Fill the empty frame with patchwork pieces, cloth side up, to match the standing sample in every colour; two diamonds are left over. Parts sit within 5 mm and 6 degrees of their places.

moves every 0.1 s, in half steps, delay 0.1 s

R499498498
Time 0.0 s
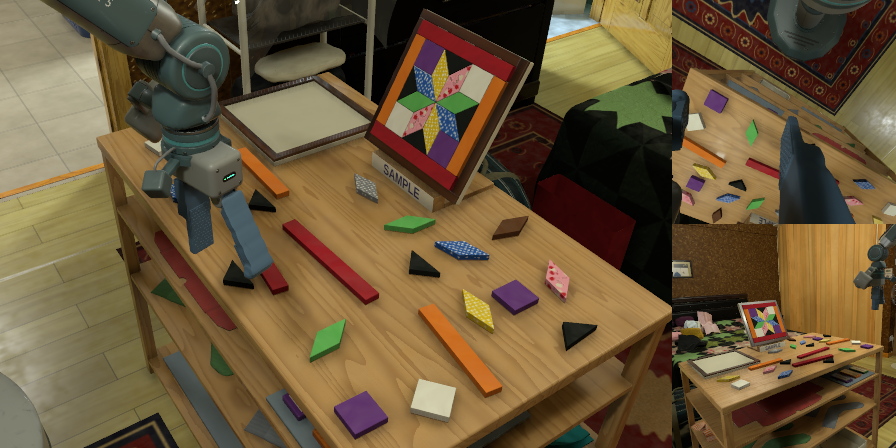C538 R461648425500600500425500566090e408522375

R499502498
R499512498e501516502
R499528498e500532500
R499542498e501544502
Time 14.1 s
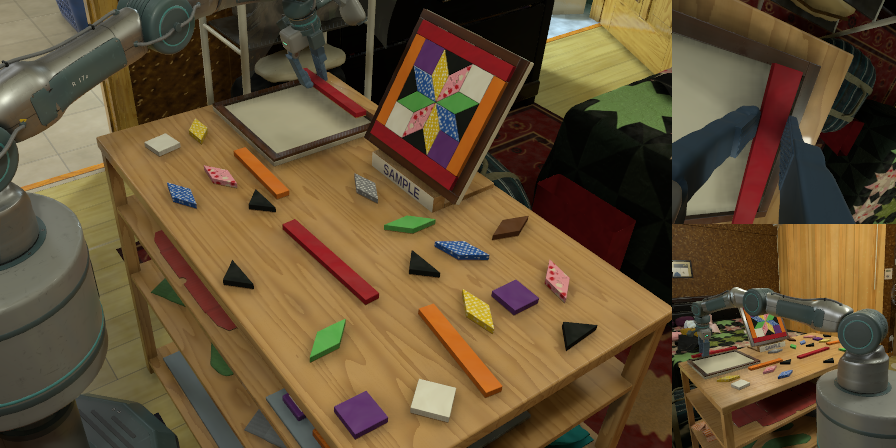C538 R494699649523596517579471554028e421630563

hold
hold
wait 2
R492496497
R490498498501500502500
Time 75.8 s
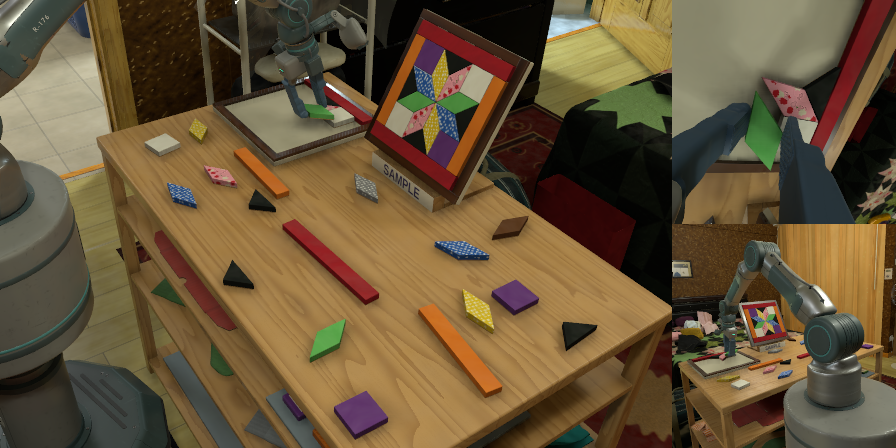C538 R493699617525596516579471554038e411588558

hold
hold
hold
R500498500
R498500501
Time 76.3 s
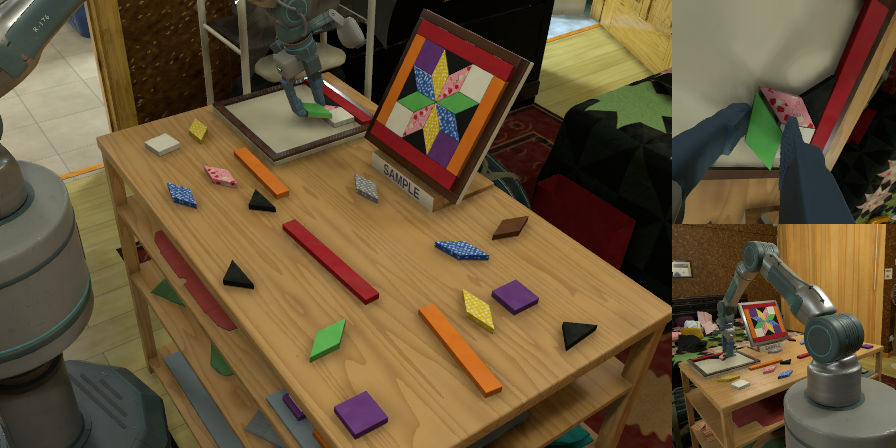C538 R492699618525595517579470554038e410588559

R497506500
R497510500
R499514498
R499514498
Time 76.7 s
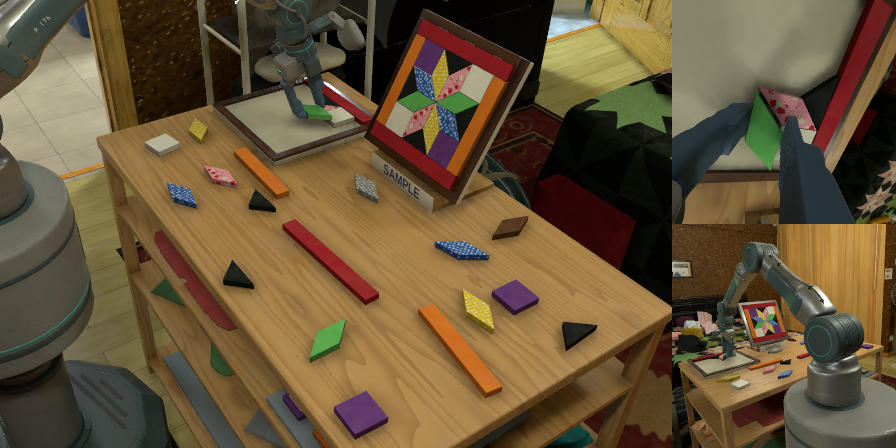C538 R492701618525596517579470554038e411589559

R499512498
R498506501
R498502501
R500498503
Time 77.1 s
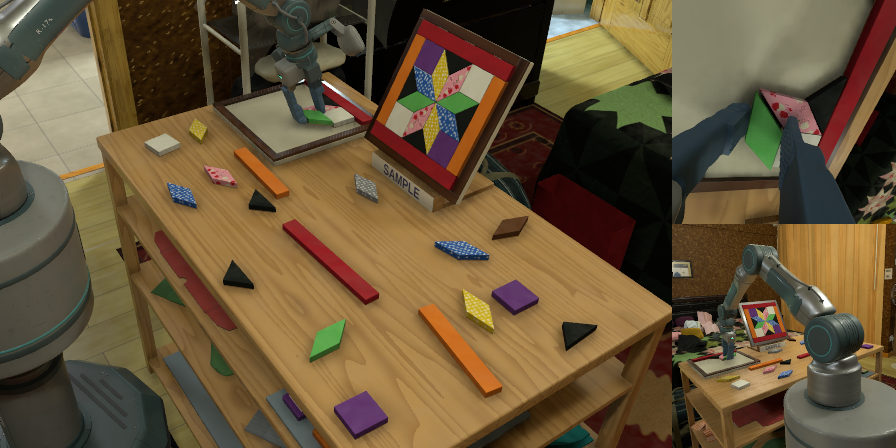C538 R492704618525596517579470554038e412590560

R500498503
hold
hold
R497498500500500500510
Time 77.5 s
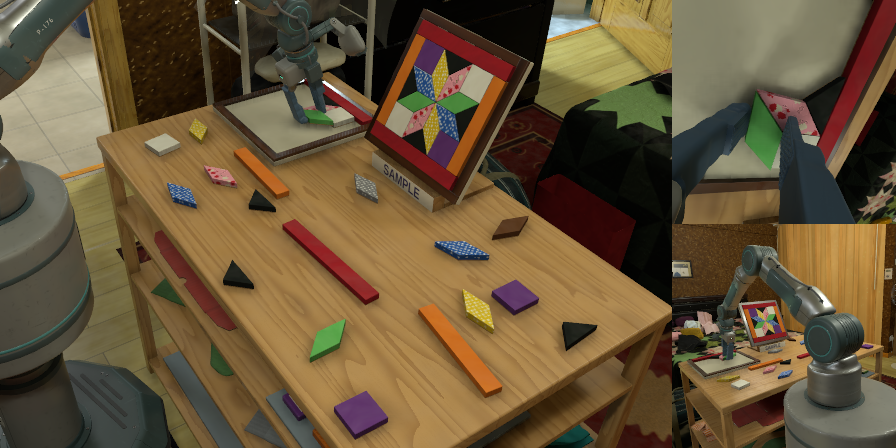C538 R493704619525595517579470554038e412591560

R497498500500500500505
hold
hold
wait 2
R497492500
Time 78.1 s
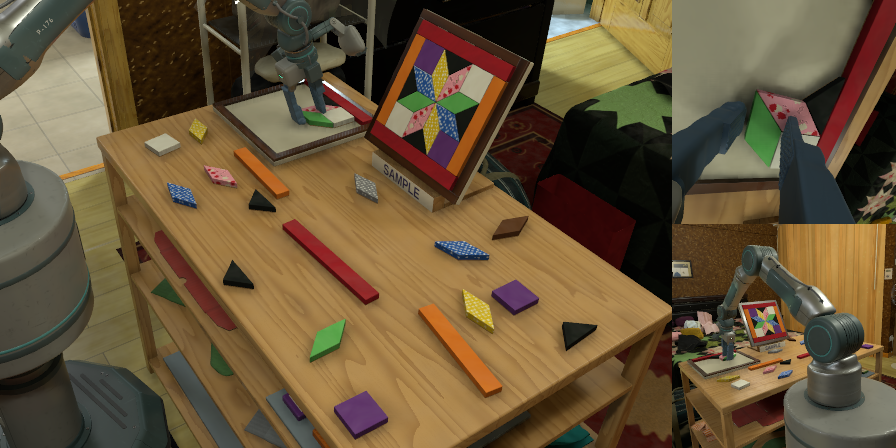C538 R492704619525595517579470554043e412591560

R497486500
R493470498
R483456496500500500504
R457456490
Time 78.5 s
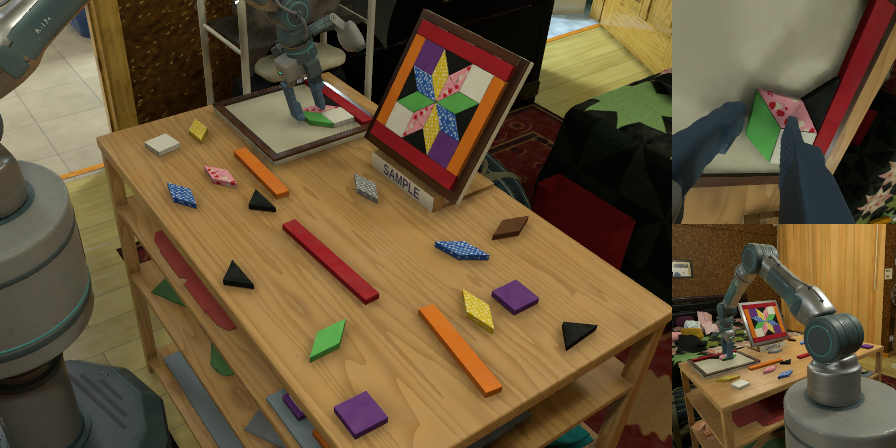C538 R492701619525595517579470554043e411589560

R427466484498498501500
R401480478497496503500
R384492474498496504500
R377504472497496505500
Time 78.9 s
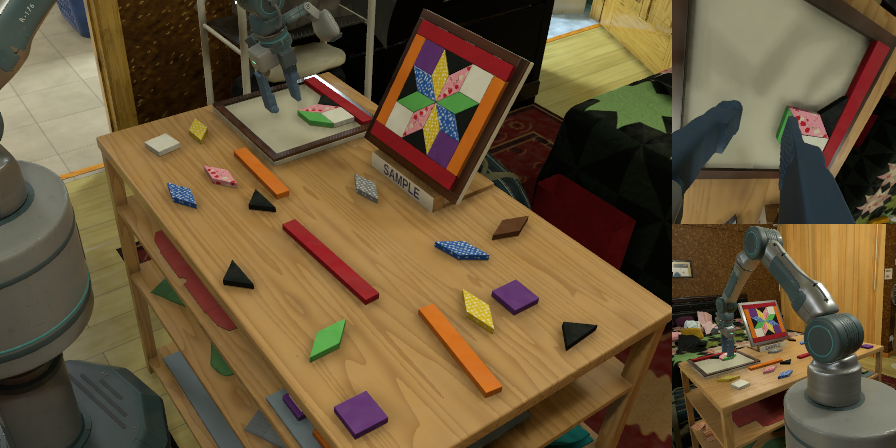C538 R475695615524596516578471555047e402578556

R377510472497496505500
R377516472495496504500
R379518470495496504500
R388518472497496505500
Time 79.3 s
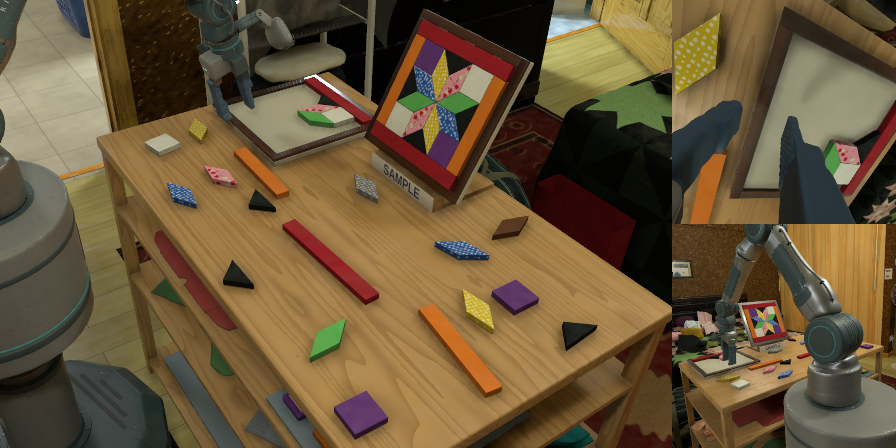C538 R450698609521597515577474558047e390568553

R402516476
R433510484498498504500
R464506492
hold
